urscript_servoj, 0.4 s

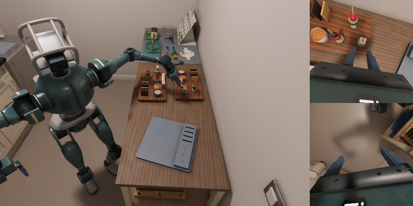R joints 145 87 -122 115 103 -109 29, 333 -417 233, 0 0 -100, 0 100 0, 110. L joints 109 114 -100 104 -113 75 34, 312 664 145, 36 35 -86, 69 -73 -1, 33. Torso joints 390. Base. Camera 976 -233 1011, -51 50 -70, 70 72 0
servoj([2.5284, 1.5148, -2.1285, 2.0035, 1.7893, -1.9109, 0.5118]) # right
rq_move(0) # right
servoj([1.9082, 1.9922, -1.7373, 1.8153, -1.9686, 1.3018, 0.5953]) # left
rq_move(180) # left
set_torso([0.390])
set_base([0.000, 0.000, 0.0000])

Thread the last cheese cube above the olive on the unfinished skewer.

servoj([2.5271, 1.5154, -2.1296, 2.0047, 1.7880, -1.9088, 0.5120]) # right
servoj([1.9614, 2.0873, -1.5512, 2.0037, -1.9205, 1.5507, 0.5990]) # left
rq_move(94) # left
set_torso([0.391])
